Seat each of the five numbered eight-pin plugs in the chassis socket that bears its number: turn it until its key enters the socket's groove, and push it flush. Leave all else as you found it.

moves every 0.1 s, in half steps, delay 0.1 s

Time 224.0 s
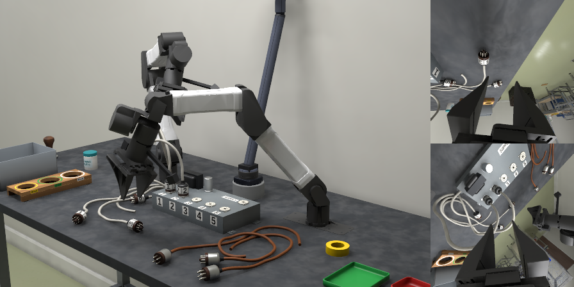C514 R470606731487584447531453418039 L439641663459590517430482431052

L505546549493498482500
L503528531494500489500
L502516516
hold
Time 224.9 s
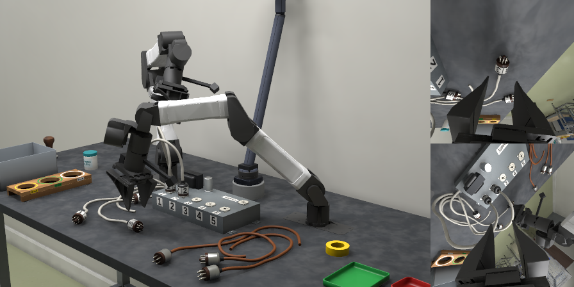C514 R469605731486583446531452418039 L440651674472595512429488431051

L493530504
L489538506499500499500
L489546509
L492550509
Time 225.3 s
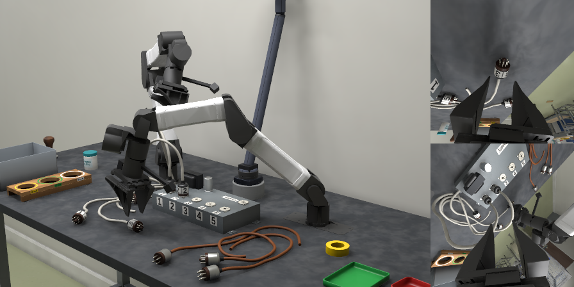C514 R469605731486583446531452418039 L438657675472595512429488431047

L494548506
L496544504
L497532503
L499522501
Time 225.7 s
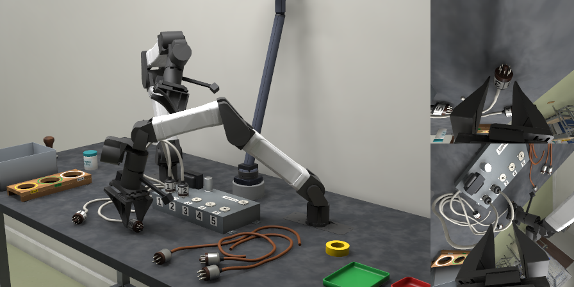C514 R469605731486583446531452418039 L437664676473595512429488431047

L500514500
hold
hold
L503508500500498497460
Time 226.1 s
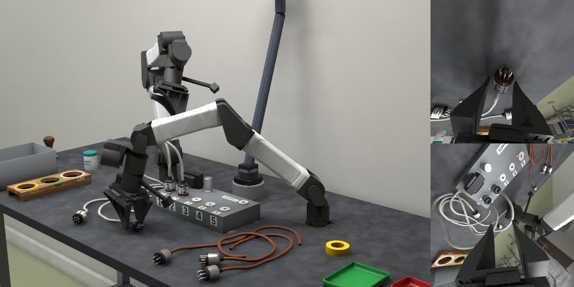C514 R469605731486583446531452418039 L436666676472595512429488431047

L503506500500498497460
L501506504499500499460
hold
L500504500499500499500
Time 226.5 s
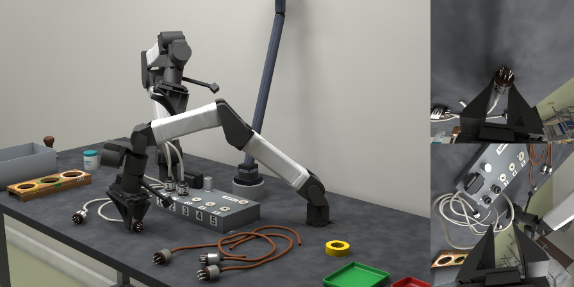C514 R469605731486583446531452418039 L437666677473596511429488430030

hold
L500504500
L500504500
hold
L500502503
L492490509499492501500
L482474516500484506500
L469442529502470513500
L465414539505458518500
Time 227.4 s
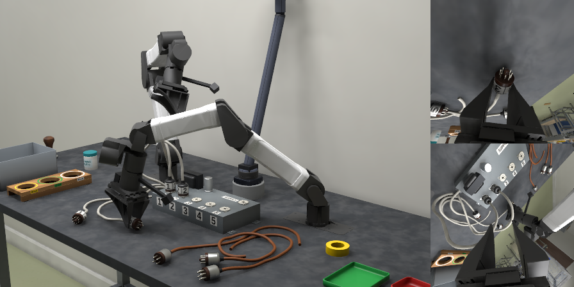C514 R469605731486583446531452418039 L435664678472595510433488427030

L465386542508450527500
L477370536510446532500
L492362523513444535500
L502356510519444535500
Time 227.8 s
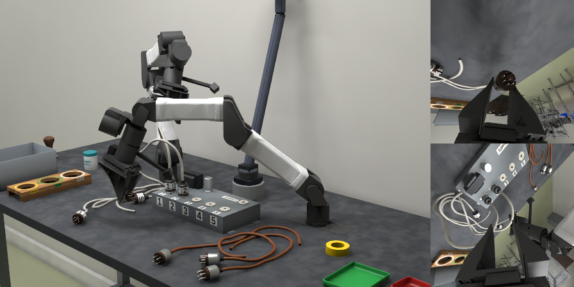C514 R469605731486583446531452418039 L430644685455590502462483409032

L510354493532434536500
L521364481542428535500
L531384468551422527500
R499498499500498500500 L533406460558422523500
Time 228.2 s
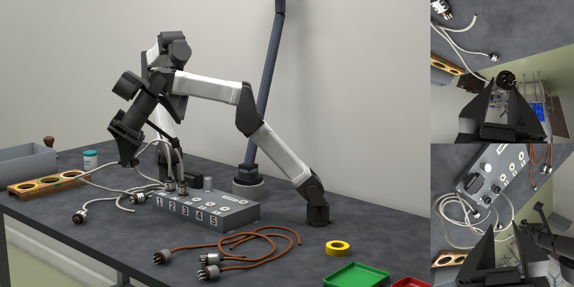C514 R469605731486583446531452418039 L433620684440580495508500400032

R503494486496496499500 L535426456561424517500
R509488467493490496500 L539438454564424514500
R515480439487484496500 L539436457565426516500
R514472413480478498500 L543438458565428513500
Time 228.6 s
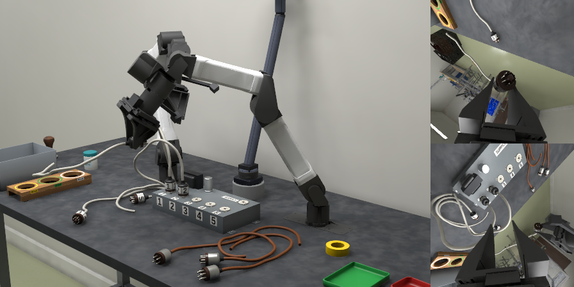C514 R470604727490582444534449421039 L441605674435576492560544433032

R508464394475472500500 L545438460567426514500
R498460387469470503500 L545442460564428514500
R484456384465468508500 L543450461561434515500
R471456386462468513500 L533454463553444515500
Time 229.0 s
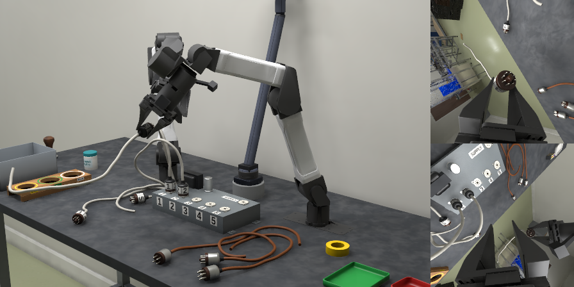C514 R472598709500573431545439435039 L449597667435575493575564486032

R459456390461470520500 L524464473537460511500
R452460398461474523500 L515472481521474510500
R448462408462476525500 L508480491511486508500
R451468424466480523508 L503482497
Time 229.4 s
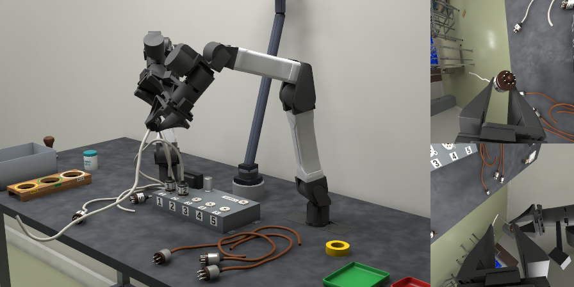C514 R465590688509553416564432464039 L455593661434575493571565528032

R462476450476486519500
R473482468485492513500
R486490483492496506500
R493494493
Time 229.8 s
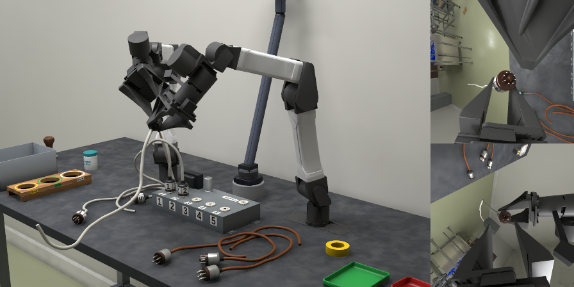C514 R457586677512539409575436482047 L456593661434575493570565531032

hold
hold
hold
hold
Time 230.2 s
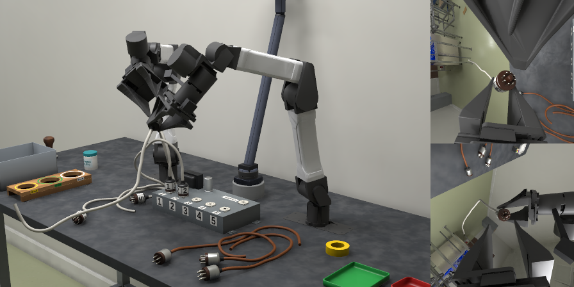C514 R456585676512538408575436484047 L456593661434575493570565531032

hold
hold
hold
hold
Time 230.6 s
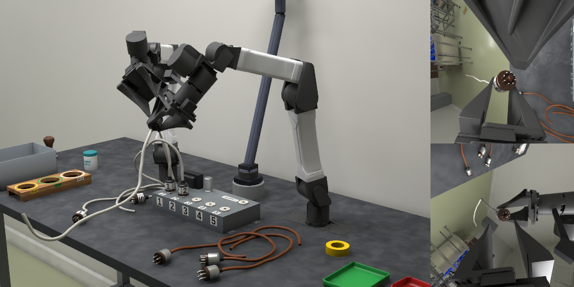C514 R456585676512538408575436484047 L456593661434575493570565531032

hold
hold
hold
hold
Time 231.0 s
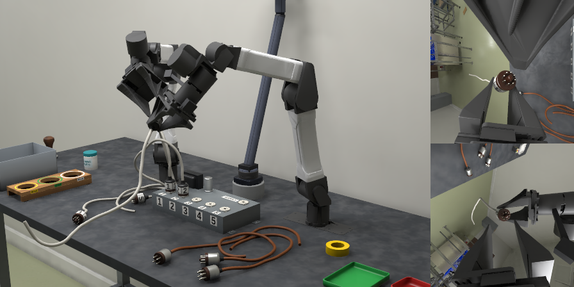C514 R456585676512538408575436484047 L456593661434575493570565531032

hold
hold
hold
hold
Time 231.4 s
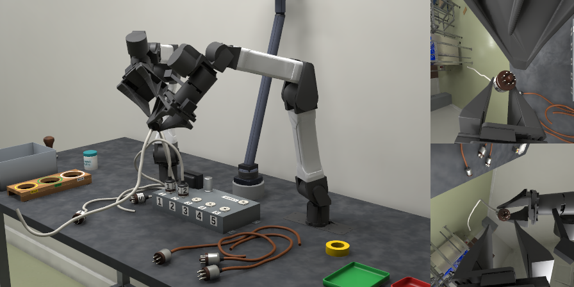C514 R456585676512538408575436484047 L456593661434575493570565531032

hold
hold
hold
hold
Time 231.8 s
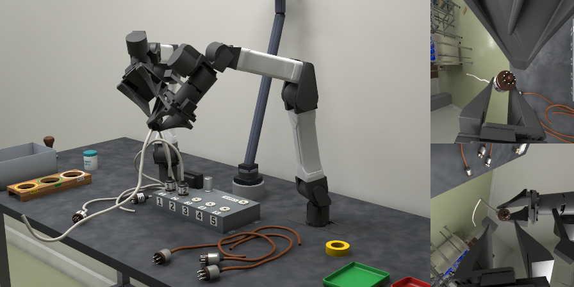C514 R456585676512538408575436484047 L456593661434575493570565531032

hold
hold
hold
hold
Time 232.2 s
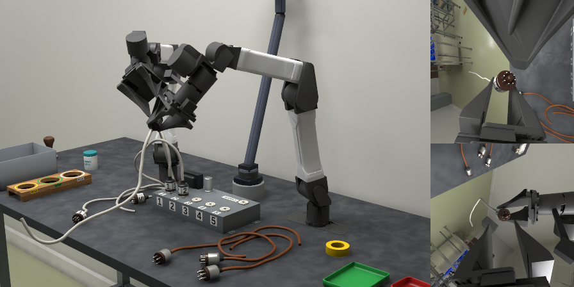C514 R456585676512538408575436484047 L456593661434575493570565531032

hold
hold
hold
hold
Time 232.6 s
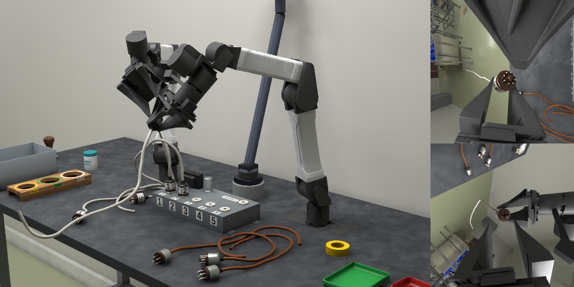C514 R456585676512538408575436484047 L456593661434575493570565531032

hold
hold
hold
hold
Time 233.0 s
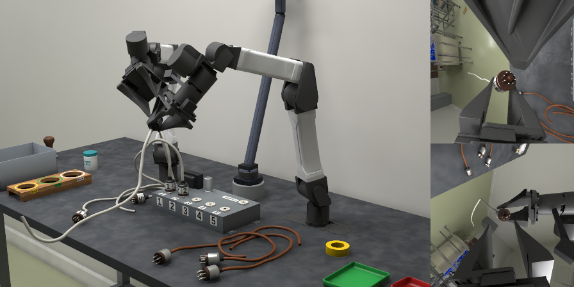C514 R456585676512538408575436484047 L456593661434575493570565531032

hold
hold
hold
hold
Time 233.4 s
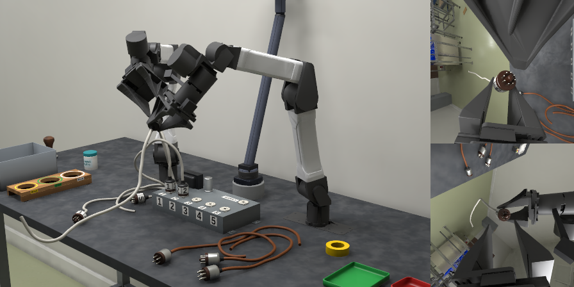C514 R456585676512538408575436484047 L456593661434575493570565531032

hold
R500500494499504499500
R501502490499510496500
R504504484498518490500
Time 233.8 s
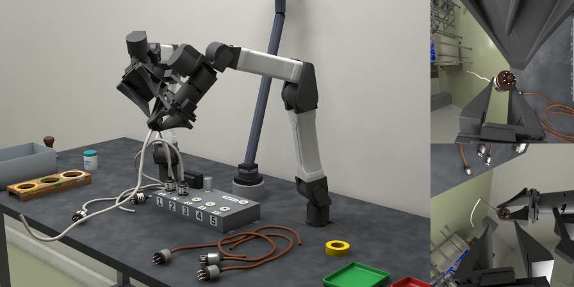C514 R456585675511537408575436483047 L456593661434575493570565531032

R510506481498522487500
R511508474495526485500
R509510467495526485500
R504512465497518489500
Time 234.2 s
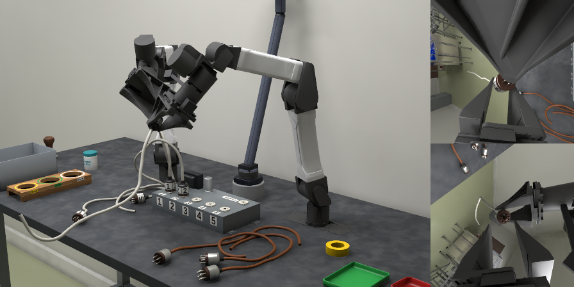C514 R458586671499535406565429473047 L456593661434575493570565531032

R498512465
R497512472
R501508482500500500460
R501504490499500499460
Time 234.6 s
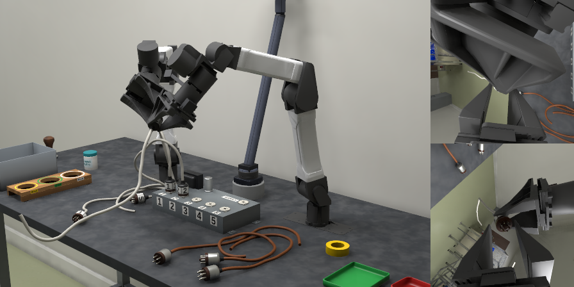C514 R457589665495535407561427469045 L456593661434575493570565531032

R494506497500502500466
hold
hold
R496506499
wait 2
L496484501503506508500
L496482501510512513500
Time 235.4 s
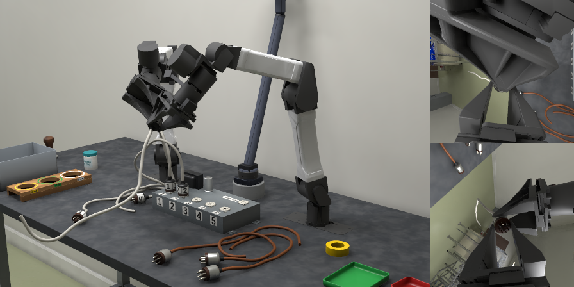C514 R458588665495534406561426470032 L456593661434575493570565531032

L497482503519522518500
L497482506526528522500
L499484507530532521500
L502486507531532519500
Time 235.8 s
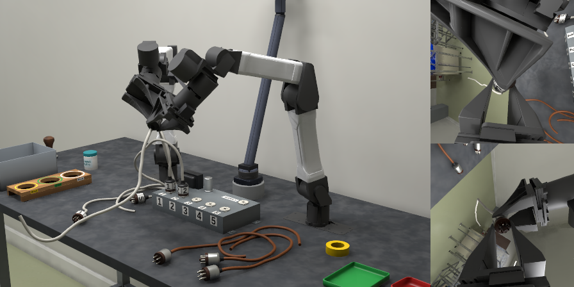C514 R458588664495533406559425470032 L455592661429570508568566530032

L502486507529526516500
L503488508523520514500
L504490507517514508500
hold
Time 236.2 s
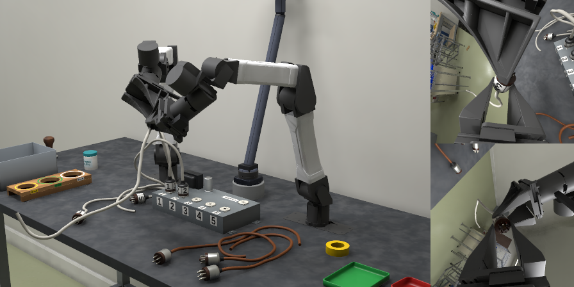C514 R457587664494533406557424469032 L454592661426559531567569528032

hold
hold
R501514504504494510510
hold
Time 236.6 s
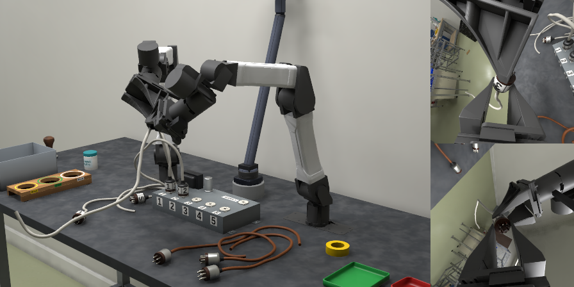C514 R457587664493533406557424469032 L454592661426558533566569528032

hold
hold
hold
hold
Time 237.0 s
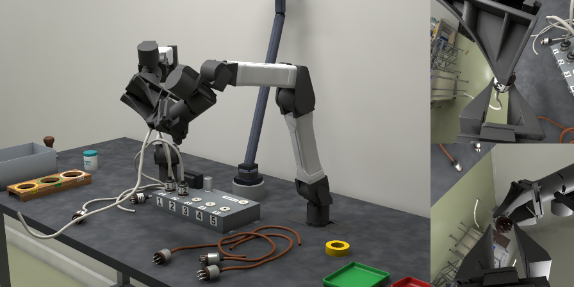C514 R457588664494533406559426470042 L455592662426558534567568529032

R503510500506498506500
R501510496509502511500
R500508494516510521500
R503508494522514532500
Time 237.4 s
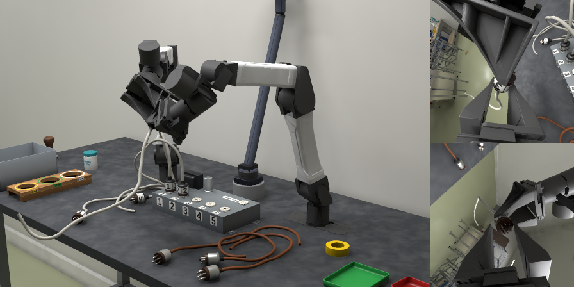C514 R457588664491536407563430467042 L455592662426558534567568529032

R504506499526516539500
R503502506526516542500
R502498507522514535500
R502496507515508525500
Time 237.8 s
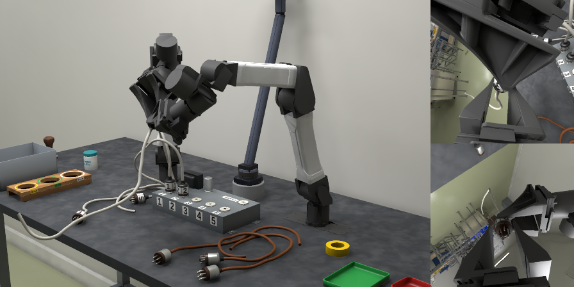C514 R458589664470546416573455449042 L455592662426558534567568529032

R501498504509504514460
R501498501504502507460
R500500500501502504466
hold
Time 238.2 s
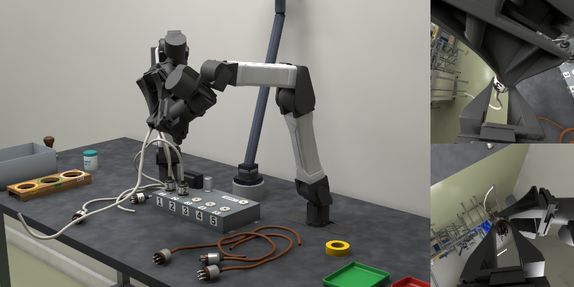C514 R458588665464547419575463445031 L455592662426558535567568529032

hold
L500492500503500503500
hold
hold
hold
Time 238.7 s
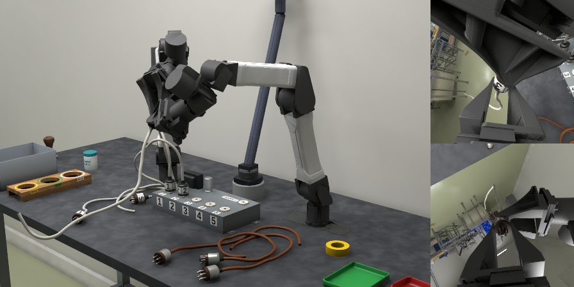C514 R458588665464547419575463445031 L455591662426558535567568529032

hold
L501492499503500503518
hold
hold
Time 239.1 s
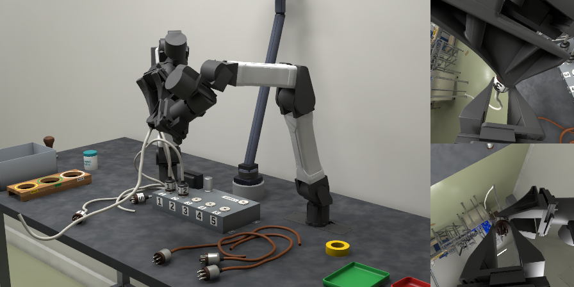C514 R458588665464547419575463445031 L455591662426558535567568529043

hold
hold
hold
L500494500503500503510
L501492499
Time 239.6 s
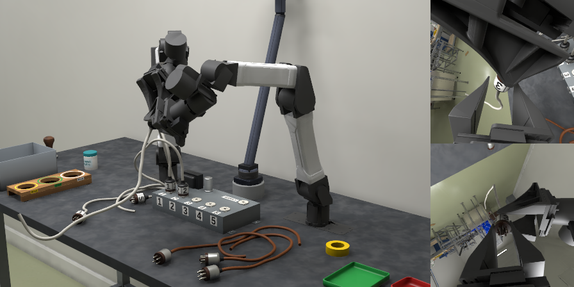C514 R458588665464547420575464445031 L455591662426557536567568529060

L503492497
L506490497
R499502499500500500500 L511488497500500500500
R499500501498500490500 L518482493
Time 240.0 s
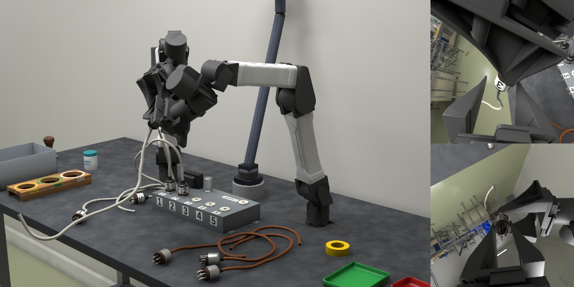C514 R458588665464547420575464445031 L456591662426557536567568530060

R500496506494500475500 L525476491497500500500
R496482513488502452500 L530468495500502500500
R495466526483504431500 L530462504504502499500
R496450538480504417500 L522460518508502500500
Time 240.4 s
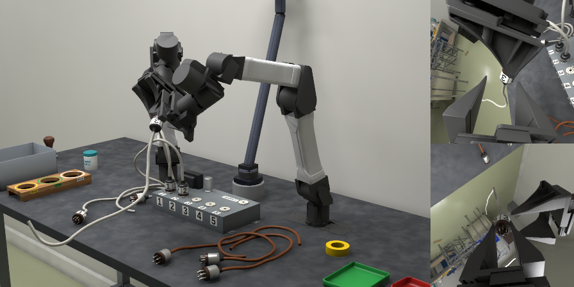C514 R458590667476553419564446445031 L460586660427558536568567530060

R499440550480504408500 L513462527513504498500
R504438551484502413500 L506464528516502498500
R505440549487502421500 L503458534516504498500
R503452537491500444500 L502460538517504497500
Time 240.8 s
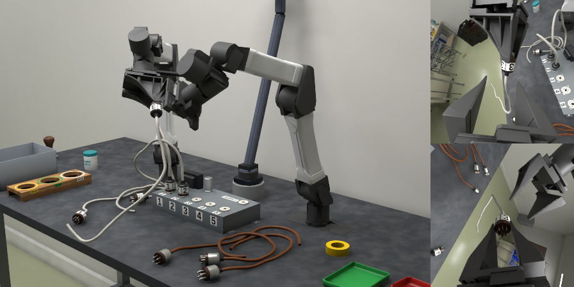C514 R458582676506552415519416449031 L463579665428555542569564534060

R499462527494500463500 L501462537517504497500
R499470513493500482500 L498474534514504497500
R500478506493500493500 L493486530511504497487
L492496523
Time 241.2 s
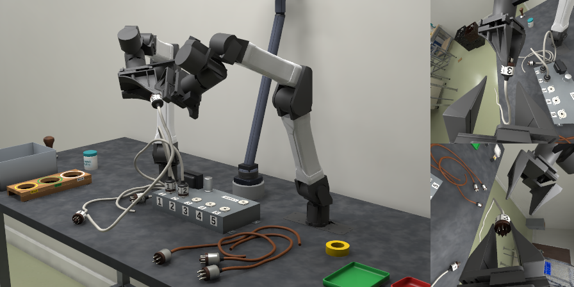C514 R458578681517549415499413450031 L463572672430552549571559538060

L492502514
hold
L497502503
hold
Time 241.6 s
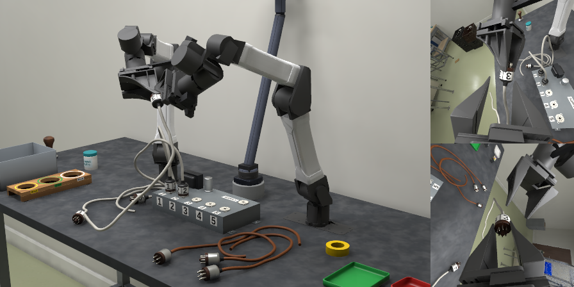C514 R458578681518549415498413450031 L461573674431552551572557539047

hold
hold
hold
hold
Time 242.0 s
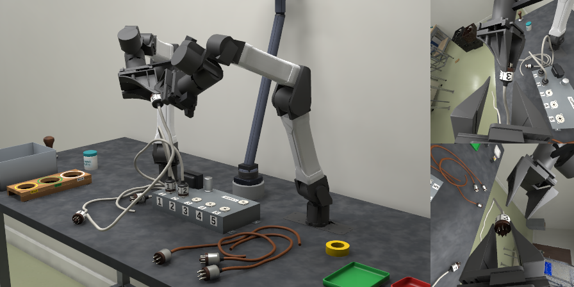C514 R458578681518549415498413450031 L461573674431552551572557539047

hold
hold
hold
hold
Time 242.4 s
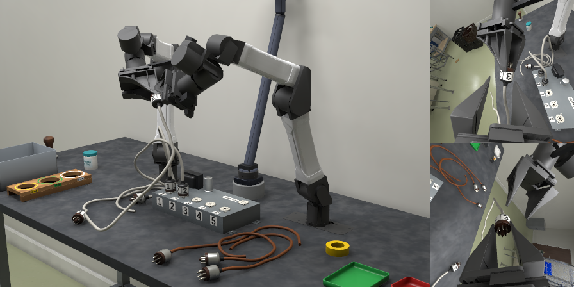C514 R458578681518549415498413450031 L461573674431552551572557539047

hold
hold
hold
hold
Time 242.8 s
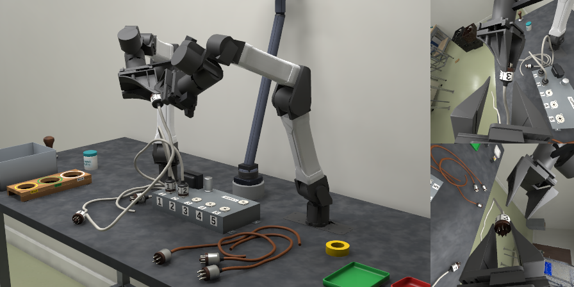C514 R458578681518549415498413450031 L461573674431552551572557539047

hold
hold
hold
hold
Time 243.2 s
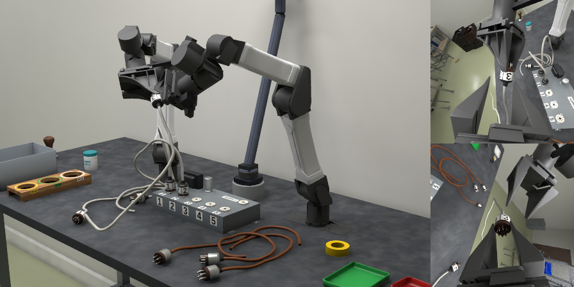C514 R458578681518549415498413450031 L461573674431552551572557539047

hold
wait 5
L500500503500498500497
L501504504501498501500
L502512507503496503500
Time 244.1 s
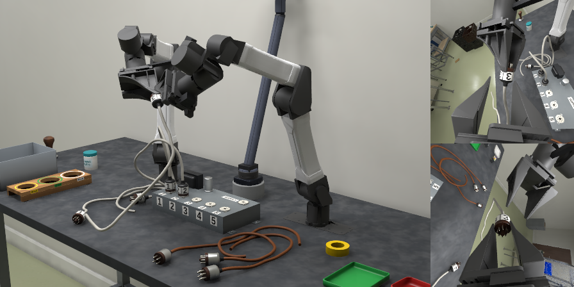C514 R458578681518549415498413450031 L461573674431551551572557540044

L497518511504494501500
L490524516504494501500
L482526519
L478526520
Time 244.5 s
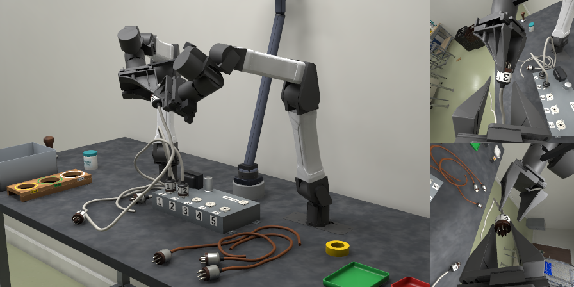C514 R458578681518549415498413450031 L460577677428549550570557544044

L478522517500498500500
L485516513
L490508507500500500487
L496502504
